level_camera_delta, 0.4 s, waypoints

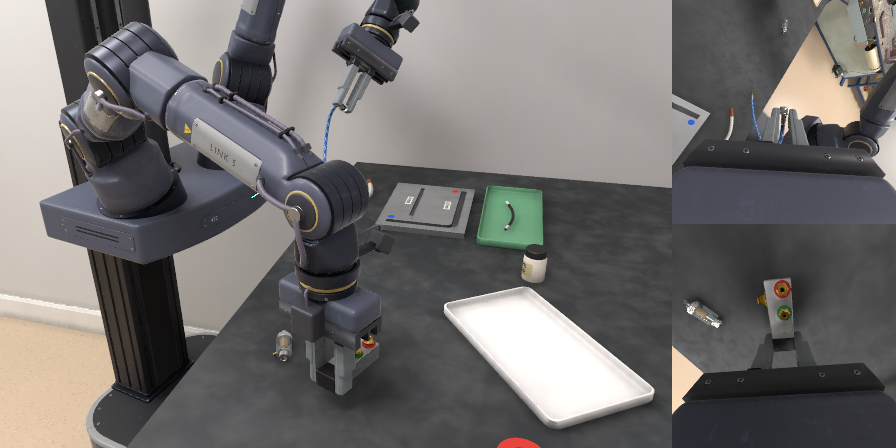R -14 458 557, 0 100 0, 77 0 -64, 28. L 10 248 1012, -44 74 -52, -79 -59 -18, 12. Camera 504, -1 43 90, 100 2 0

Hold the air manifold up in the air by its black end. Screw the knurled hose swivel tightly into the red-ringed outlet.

R493508503500527500472 L528472569494492528488
